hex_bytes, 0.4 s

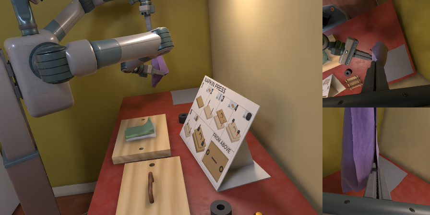R -46 362 1488, 66 42 62, 69 0 -73, 2. L -83 138 1522, 0 100 0, 22 0 97, 2. Base. Camera 565, -5 36 93, 99 14 0

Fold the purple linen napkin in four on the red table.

7E592D68C8DB695778FF77EC81F8367E580FA4FFFF800800800
